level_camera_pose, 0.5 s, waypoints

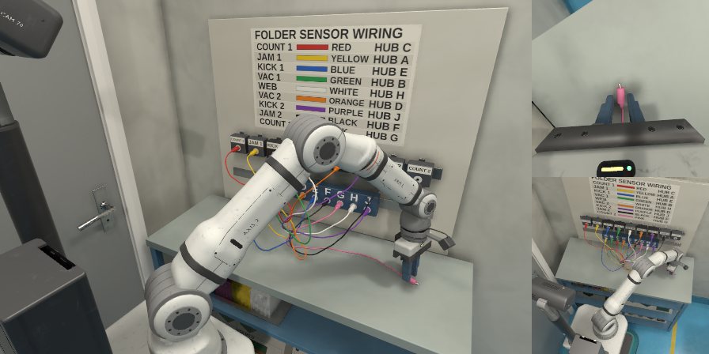R 376 646 718, 4 100 -5, -78 0 -63, 24. Base. Camera 671, -1 43 90, 100 3 0
R594662429504600495422500437024 B500500500

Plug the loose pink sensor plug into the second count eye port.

R594664429504600495422500437000
